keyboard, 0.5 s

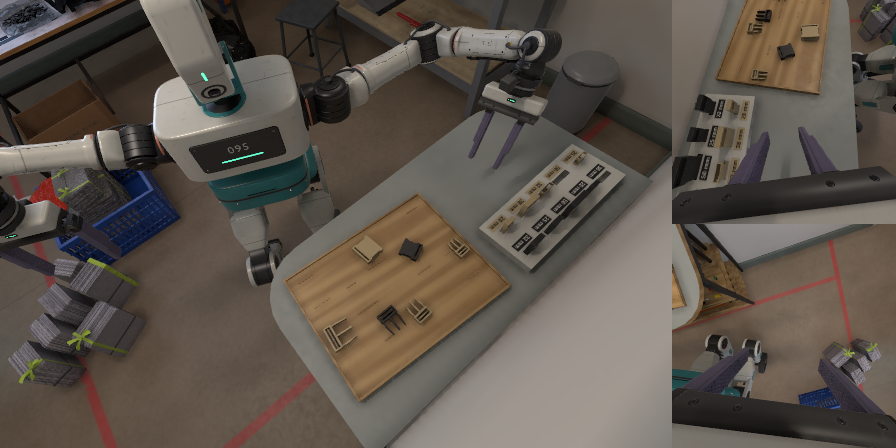R -588 601 289, 0 100 0, -97 0 -23, 128. L 295 718 574, -26 90 -35, -79 1 61, 53. Base. Camera 833, -9 87 49, 99 11 0

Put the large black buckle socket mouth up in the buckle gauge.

L> a58 f1 s33 i8 e17 l9
